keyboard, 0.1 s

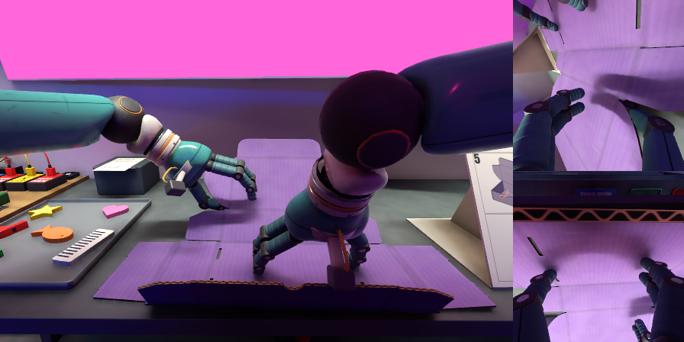R 71 226 305, -6 88 48, -100 -4 -4, 121, tips 0 -70 145, 12 68 147, -12 68 147. L -31 188 435, 75 63 17, -65 71 27, 41, tips 0 31 146, 12 -28 146, -12 -28 147. Base. Head 0 17. Camera 246, 0 30 96, 100 0 0

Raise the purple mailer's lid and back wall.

R> x2 L> a3 r7 s11 i7 e8 x16
